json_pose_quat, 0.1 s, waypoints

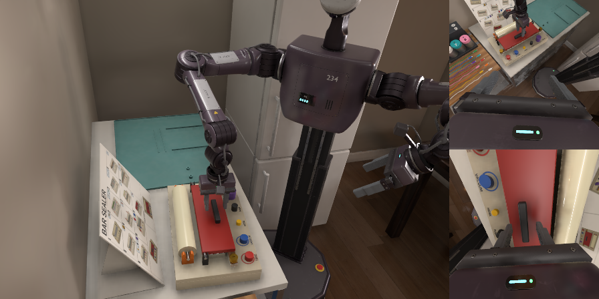R 493 -183 1012, -1 1 -100, 62 -78 -1, 51. L 470 219 1287, -2 -67 -74, -100 3 0, 110. Base. Camera 1256 188 1830, -75 -35 -57, -46 89 6
{"right": {"position": [0.493, -0.183, 1.012], "rotation": [0.004, -0.944, -0.329, 0.003], "gripper": 0.051}, "left": {"position": [0.470, 0.219, 1.287], "rotation": [0.260, 0.649, -0.669, 0.251], "gripper": 0.110}, "base": [0.000, 0.000, 0.000]}

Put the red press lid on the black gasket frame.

{"right": {"position": [0.458, -0.203, 1.060], "rotation": [0.000, -0.944, -0.330, -0.001]}, "left": {"rotation": [0.259, 0.649, -0.670, 0.251]}}
